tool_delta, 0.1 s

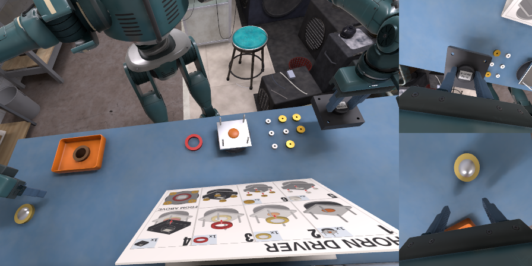R -589 533 109, 0 100 1, -95 0 30, 76. L 308 457 286, 0 100 1, -100 0 -7, 41. Base. Camera 587, -12 89 45, 99 13 0

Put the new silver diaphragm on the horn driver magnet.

R550518503500501517500 L500500500500500500484 B500500500
